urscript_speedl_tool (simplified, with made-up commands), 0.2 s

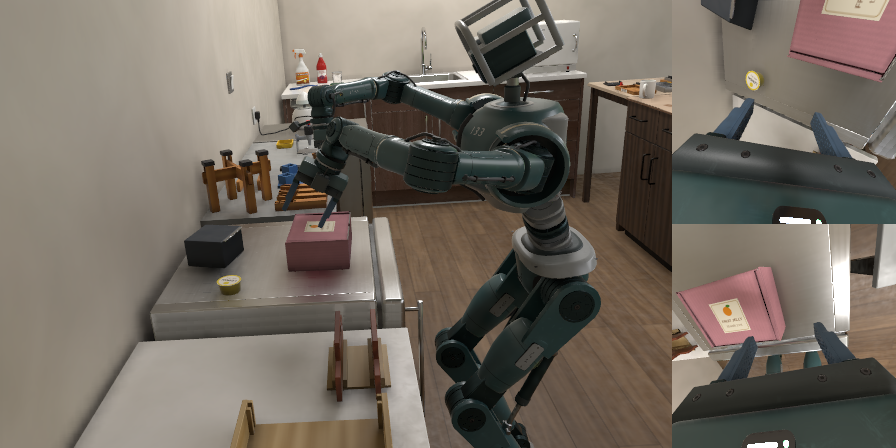R -59 438 1579, -2 98 -18, 5 18 98, 80. L -105 444 1266, -50 87 3, 87 50 -6, 80. Base. Camera 671, -3 35 94, 100 7 0

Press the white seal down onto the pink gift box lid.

right: speedl(in_tool([-0.018, 0.108, -0.057, 0.13, 0.01, 0.00]), a=5)
right: rq_move(70)
left: speedl(in_tool([0.000, 0.000, 0.000, 0.00, 0.00, 0.00]), a=5)
left: rq_move(69)
set_base([0.000, 0.000, 0.00])
